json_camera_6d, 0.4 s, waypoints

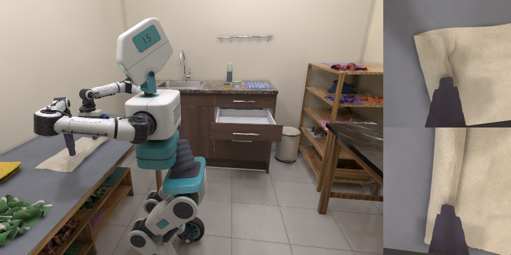R -576 58 1366, 3 94 35, -99 -3 16, 0. L -608 131 1171, 2 94 35, -99 -4 17, 0. Base. Camera 1351, -2 -94 -35
{"right": {"position": [-0.576, 0.058, 1.366], "rotation": [-0.164, 0.347, -0.923, -0.986, -0.034, 0.163], "gripper": 0.000}, "left": {"position": [-0.608, 0.131, 1.171], "rotation": [-0.168, 0.350, -0.921, -0.985, -0.036, 0.166], "gripper": 0.000}, "base": [0.000, 0.000, 0.000]}

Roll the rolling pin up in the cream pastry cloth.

{"right": {"position": [-0.560, 0.058, 1.363], "rotation": [-0.164, 0.348, -0.923, -0.986, -0.034, 0.163], "gripper": 0.000}, "left": {"position": [-0.589, 0.132, 1.167], "rotation": [-0.169, 0.350, -0.921, -0.985, -0.036, 0.167], "gripper": 0.000}, "base": [0.000, 0.000, 0.001]}
